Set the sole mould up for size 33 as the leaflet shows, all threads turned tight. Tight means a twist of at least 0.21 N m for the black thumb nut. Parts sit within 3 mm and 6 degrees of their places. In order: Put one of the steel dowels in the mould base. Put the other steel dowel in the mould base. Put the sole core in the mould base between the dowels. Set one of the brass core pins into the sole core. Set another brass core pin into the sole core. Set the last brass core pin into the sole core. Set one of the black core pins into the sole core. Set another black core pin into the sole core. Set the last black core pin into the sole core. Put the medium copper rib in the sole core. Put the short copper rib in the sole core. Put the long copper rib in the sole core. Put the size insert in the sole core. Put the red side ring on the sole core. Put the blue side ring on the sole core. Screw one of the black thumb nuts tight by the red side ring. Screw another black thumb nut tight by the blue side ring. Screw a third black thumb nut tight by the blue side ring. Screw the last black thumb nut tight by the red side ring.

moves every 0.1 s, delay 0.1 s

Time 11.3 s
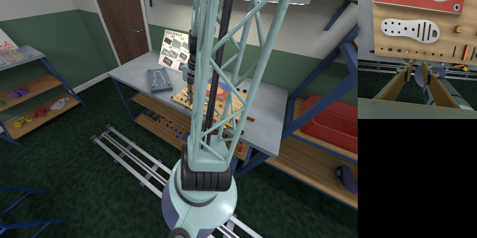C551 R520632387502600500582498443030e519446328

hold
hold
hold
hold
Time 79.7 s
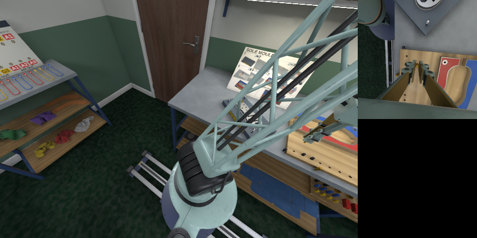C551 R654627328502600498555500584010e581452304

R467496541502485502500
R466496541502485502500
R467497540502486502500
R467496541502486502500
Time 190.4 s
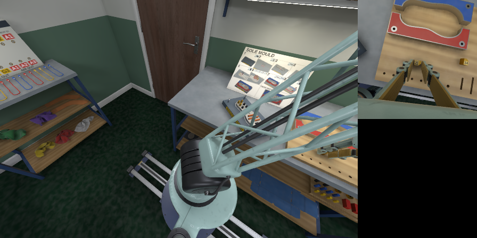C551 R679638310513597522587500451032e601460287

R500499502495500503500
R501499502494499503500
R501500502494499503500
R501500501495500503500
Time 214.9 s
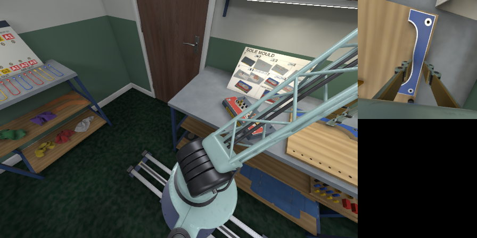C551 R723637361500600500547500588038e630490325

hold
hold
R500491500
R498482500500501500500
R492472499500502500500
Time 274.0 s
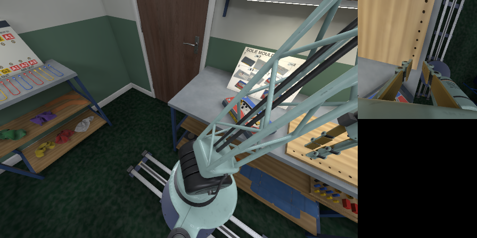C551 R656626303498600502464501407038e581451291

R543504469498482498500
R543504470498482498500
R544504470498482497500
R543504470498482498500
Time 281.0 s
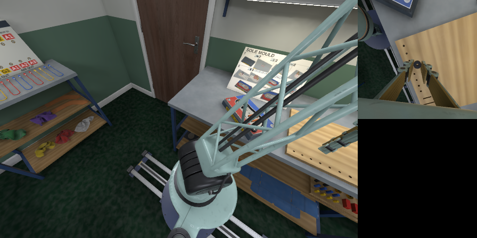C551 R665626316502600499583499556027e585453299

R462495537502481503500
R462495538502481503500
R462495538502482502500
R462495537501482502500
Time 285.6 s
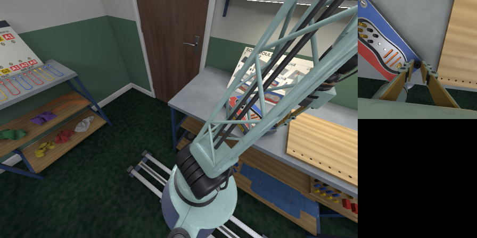C551 R630629348500600500569500428026e570450312

R501500500500540500500
R501500500500540500500
R501500500501539500500
R501500500500539500500
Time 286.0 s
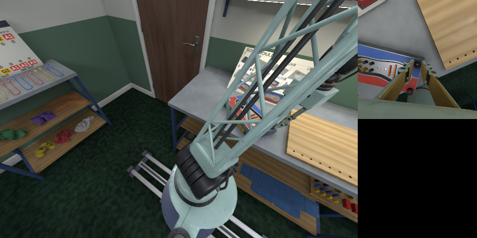C551 R630629348500600500516500401026e570450312

R501500500500539500500
R501500500500540499500
R501500500500540499500
R501500500500539500500
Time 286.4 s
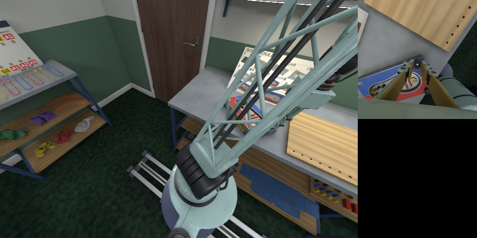C551 R630629348500600500463500407026e570450312

R501500500500539500500
R501501500500540500500
R501501500500540500500
R501501500500539500500
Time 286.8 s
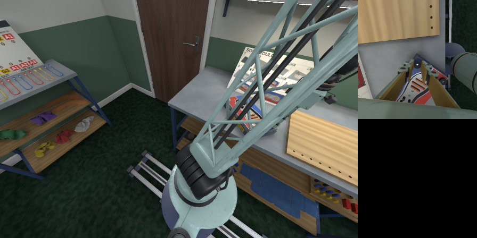C551 R630629349499600500417500445026e571450312

R500501500500539499500
R500501500500540500500
R500501500500539500500
R500501500500539500500
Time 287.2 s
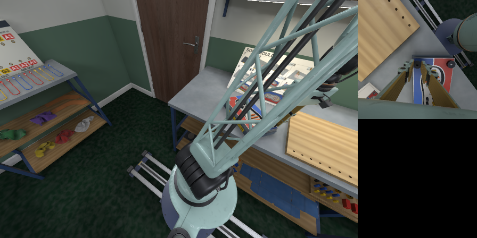C551 R630629349500600500400500502026e570450312

R500501500499539500500
R500501500500540500500
R500501500500540500500
R500501500500530500500
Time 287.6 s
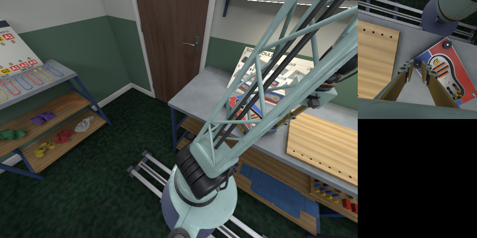C551 R631629349500600500419500559026e570450312

R500501500500514500500
hold
hold
R500501500500499500512
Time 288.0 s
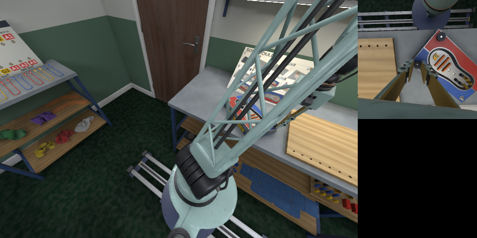C551 R631629349500600500427500569026e570450312

R500501500500496500500
R500501500500488500500
R500500500500480500500
R500500500500471500500
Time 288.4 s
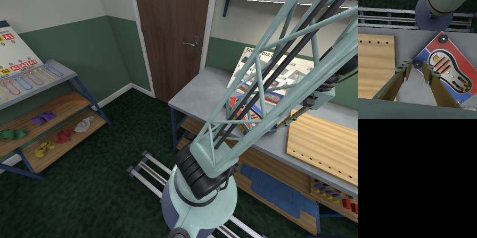C551 R631630348500600500417500555038e571450312

R500500500500463500500
R500500500500460500500
R500500500500460500500
R500500500500460500500
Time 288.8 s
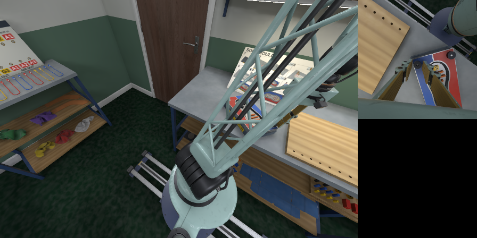C551 R631630348500600500400500500038e571450312

R500500500500460500500
R500500500500460500500
R500500500500460500500
R500500500500460500500
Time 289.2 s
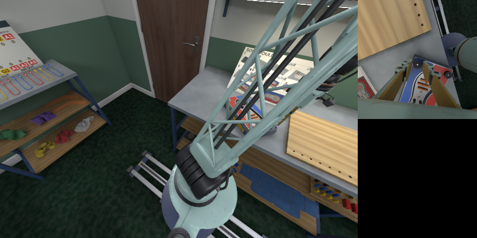C551 R631630349500600500419500442038e571450312

R500500500500460500500
R500500500500460500500
R500500500500460500500
R500500500500459500500
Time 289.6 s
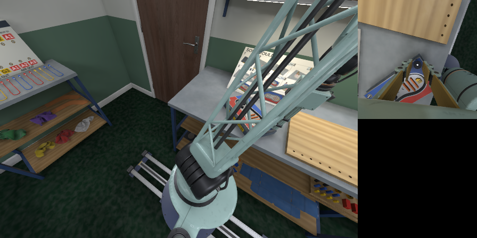C551 R631630349500600500468500405038e571450312

R500500500500459500500
R500500500500460500500
R500500500500460500500
R500500500500460500500
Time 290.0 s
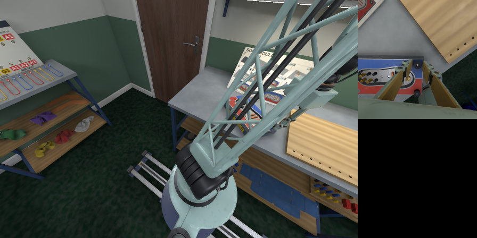C551 R631630349500600500529500404038e570450312

R500500500500460500500
R500500500500460500500
R500500500500460500500
R500500500500460500500
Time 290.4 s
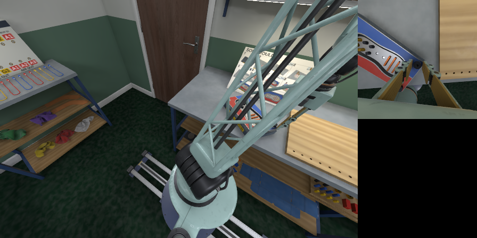C551 R631630349500600500579500439038e571450312

R500500500500460500500
R500500500500460500500
R500500500500460500500
R500500500500459500500
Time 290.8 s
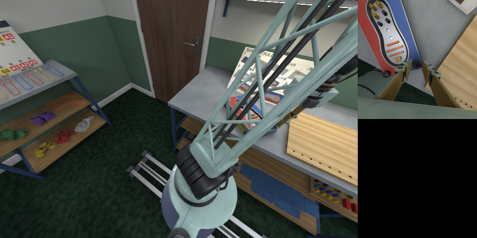C551 R631630349500600500600500496038e571450312

R500500500500459500500
R500500500500460500500
R500500500500460499500
R500500500500460499500
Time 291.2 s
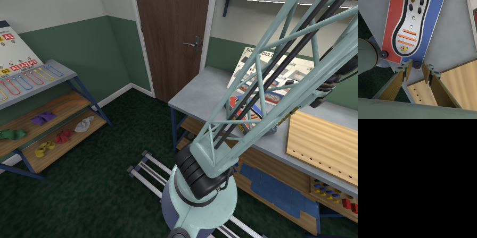C551 R631630349500600500583500555038e570450312

R500500500500460500500
R500500500500460500500
R500500499500460500500
R500499499500460500500
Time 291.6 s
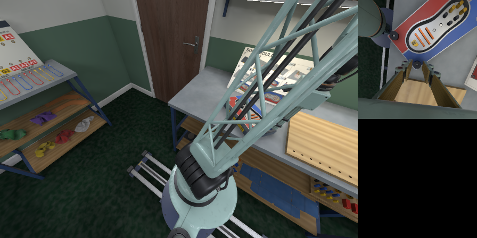C551 R631630348500600500536500593038e571450312

R500500500500460500500
R500500500500460500500
R500500500500466500500
R500500500500482500500
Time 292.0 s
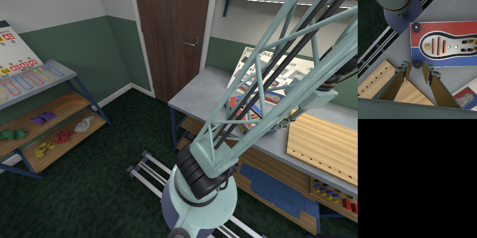C551 R631630348500600500478500598038e570450312

hold
hold
hold
R500500500500506500462
R500500500500512500500
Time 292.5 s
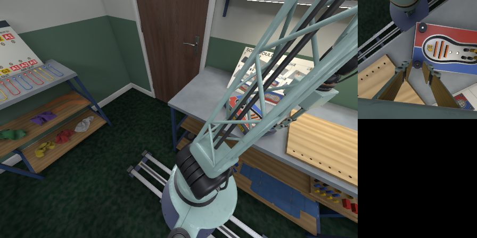C551 R631630348500600500475500597038e570450312

R500500500500519500500
R500500500500525500500
R500500500500531500500
R500500500500537500500
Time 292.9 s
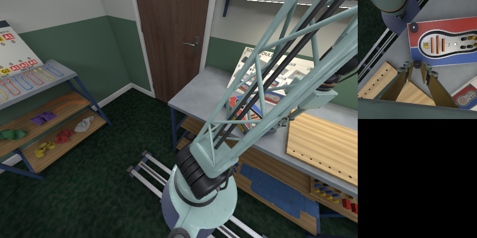C551 R631630348500600500508500600026e570450312

R500500500500539500500
R500500500500540500500
R500500500500540500500
R500500500500539500500
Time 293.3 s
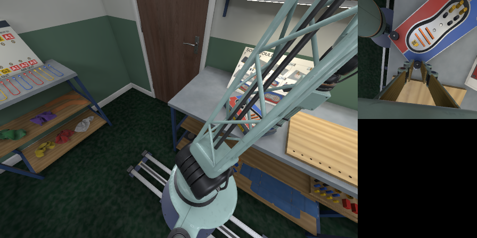C551 R631630348500600500563500578026e570450312

R500500500500539500500
R500500500500540500500
R500500501500540500500
R500500501500540500500
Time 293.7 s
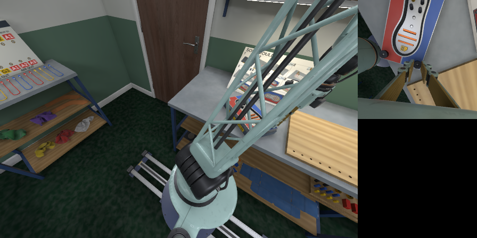C551 R630630348500600500596500528026e570450312

R500500500500539500500
R501500500501539500500
R501500500500540500500
R501500501500540500500
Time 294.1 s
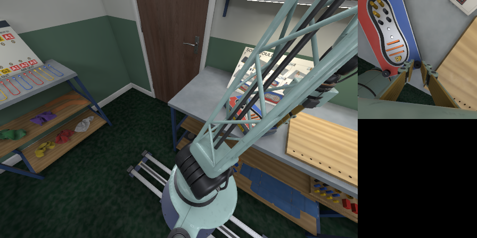C551 R630630348500600500595500468026e571450312

R501500501500539500500
R501500500500539500500
R501500500500540500500
R501500500500540499500
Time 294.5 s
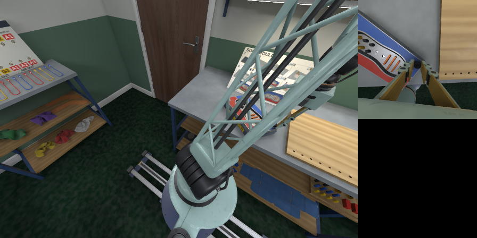C551 R630630348500600500559500420026e571450312

R501500500500540499500
R501500500500540500500
R501500500500539500500
R501500500500539499500
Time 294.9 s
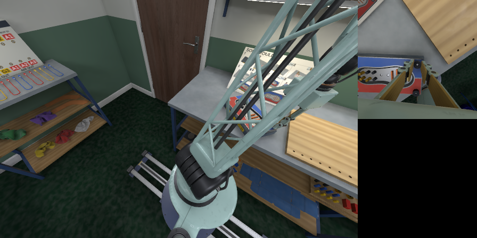C551 R630630348499600500502500400026e571450312

R501500500500540499500
R501500500500540500500
R501500500500539500500
R501500500500539499500
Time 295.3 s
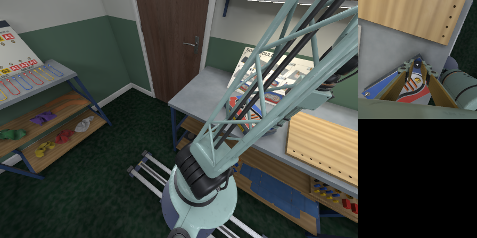C551 R630630349499600500444500417026e571450312

R501500500500540499500
R501500500500540500500
R501500500500539500500
R501500500500539500500
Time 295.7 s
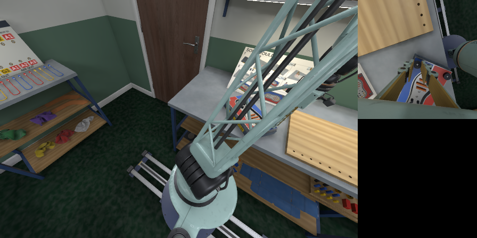C551 R630630349500600500407500464026e571450312

R501500500500539500500
R500500500500540500500
R500500500500540500500
R500500499500540500500
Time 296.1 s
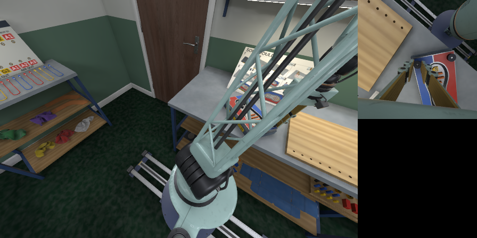C551 R630630349500600500403500523026e571450312

R500500500500539500500
R500500500500533500500
R500500500500518500500
hold
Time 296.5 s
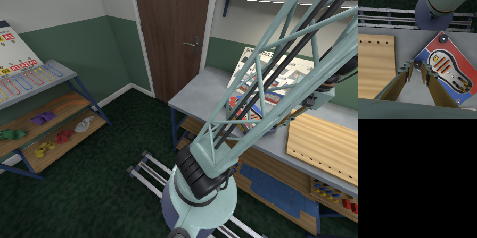C551 R631630348500600500428500569026e571450312

hold
R500500500500498500512
R500500500500495500500
R500500500500489500500
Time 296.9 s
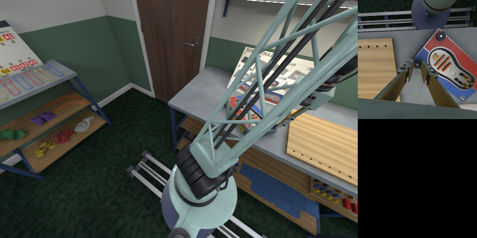C551 R631630349500600500427500569026e571450312

R500500500500481500500
R500500500500471500500
R500500500500463500500
R500500500500460500500
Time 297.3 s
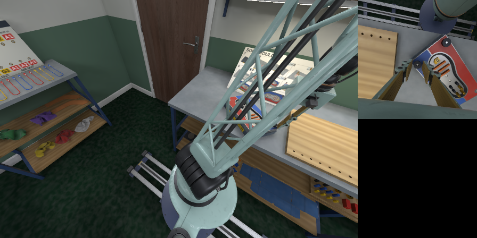C551 R631630349500600500408500539038e571450312

R500500500500460500500
R500500500500460500500
R500500500500459500500
R500500500500459500500
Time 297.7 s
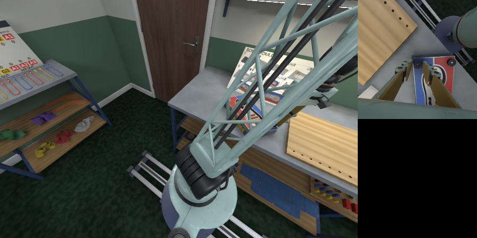C551 R631630349500600500402500478038e571450312

R500500500500460500500
R500500500500460500500
R500500500500460500500
R500500500500460500500
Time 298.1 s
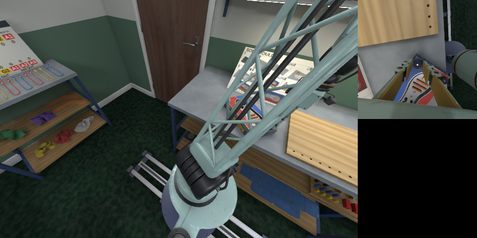C551 R631630349500600500433500425038e571450312

R500500500500459500500
R500500500500459500500
R500500500500460500500
R500500500500460500500
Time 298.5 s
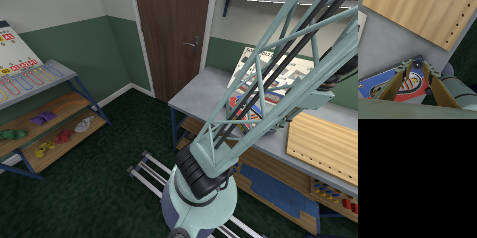C551 R631630349500600500490500401038e571450312

R500500500500460500500
R500500500500460500500
R500500500500460500500
R500500500500459500500
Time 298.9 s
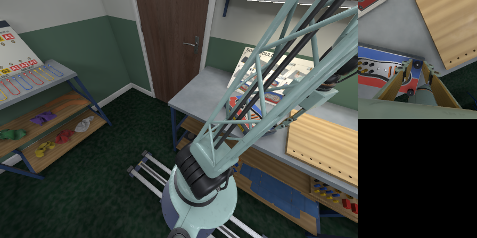C551 R631630349500600500549500413038e571450312

R500500500500459500500
R500500500500460500500
R500500500500460500500
R500500500500460500500
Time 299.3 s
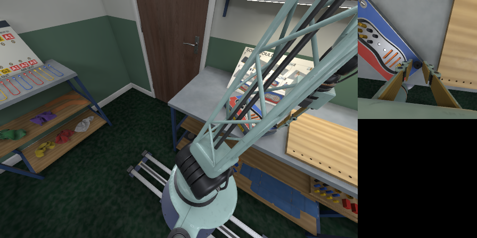C551 R631630349500600500591500458038e571450312

R500500500500460500500
R500500500500460500500
R500500500500459500500
R500500500500459500500
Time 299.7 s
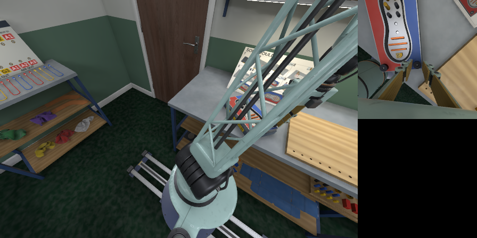C551 R631630349500600500598500519038e571450312

R500500500500460500500
R500500500500460500500
R500500500500460500500
R500500500500459500500
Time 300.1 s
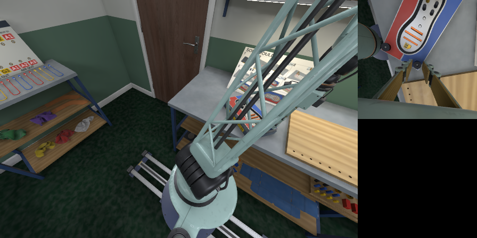C551 R630630349500600500569500573038e571450312

R500500499500459500500
R500500499500460500500
R500500500500460500500
R500500501500460500500
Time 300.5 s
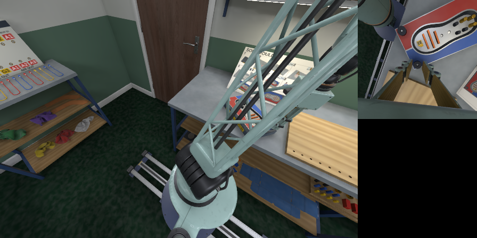C551 R630630348500600500513500599038e571450312

R500500500500466500500
R500500500500482500500
hold
hold
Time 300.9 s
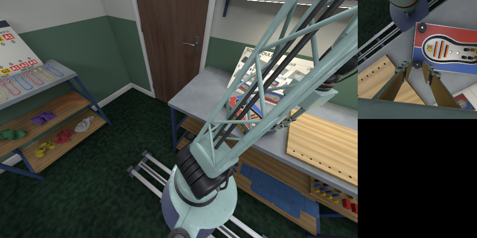C551 R630630349500600500474500596038e571450312

R500500499500506500462
R500500500500512500500
R500500500500519500500
R500500500500525500500
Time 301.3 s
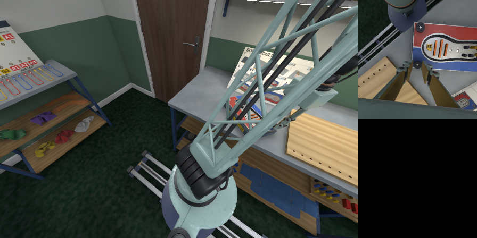C551 R630630348500600500486500599027e571450312

R500500500500531500500
R500500500500537500500
R500500500500539500500
R500500500500540500500
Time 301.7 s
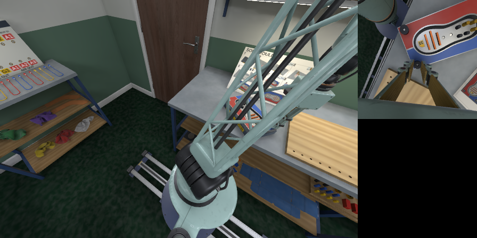C551 R631630348500600500543500590026e571450312

R500500500500540500500
R500500500500539500500
R500500500500539500500
R500500500500540500500
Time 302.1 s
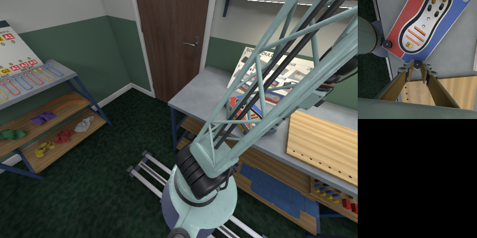C551 R630630348500600500583500556026e571450312

R500500500500540500500
R500500500500539500500
R500500500500539500500
R500500500500539500500
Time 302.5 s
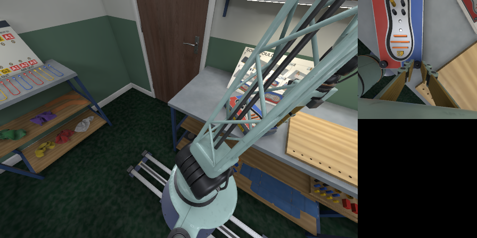C551 R630630348500600500600500499026e571450312

R500500500500540500500
R500500500500540500500
R500500500500539500500
R501500500500539500500
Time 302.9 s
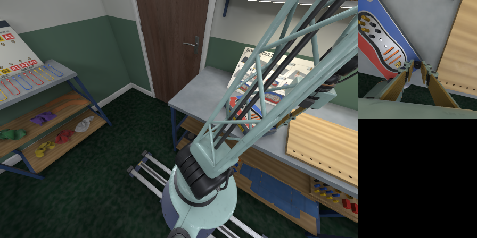C551 R630630348500600500581500441026e571450312

R501500500500540500500
R501500500500540500500
R500500500500539500500
R501500500500539500500
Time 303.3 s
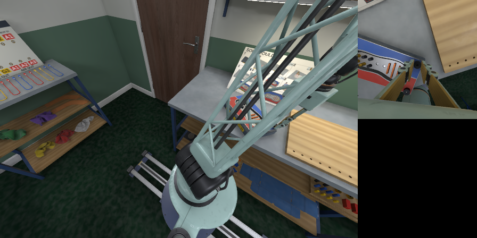C551 R630630348500600500533500406026e571450312

R501500500500539500500
R501500500500539500500
R501500500500540500500
R501500500500540500500
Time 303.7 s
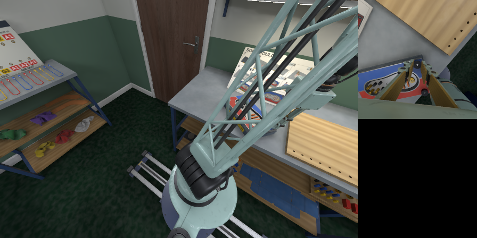C551 R630630348500600500473500404026e571450312

R501500500500539500500
R501500500500539500500
R501500500500540500500
R501500500500540500500
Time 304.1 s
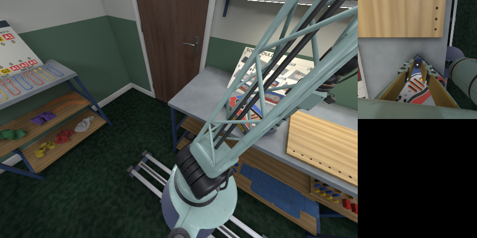C551 R630630348500600500423500436026e571450312

R501500500500539500500
R501500500500539500500
R501500500500540500500
R501500500500540500500
